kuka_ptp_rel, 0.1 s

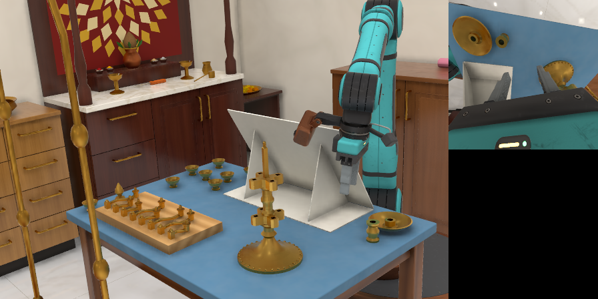R joints -53 -8 114 -7 74 99, 385 381 161, 9 -8 -99, 70 71 0, 56. Base. Camera 1002 1486 642, -27 -92 -29, -95 30 -7

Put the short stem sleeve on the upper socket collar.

PTP_REL {A1 -0.38, A2 -0.63, A3 1.67, A4 1.50, A5 -1.47, A6 -2.25}
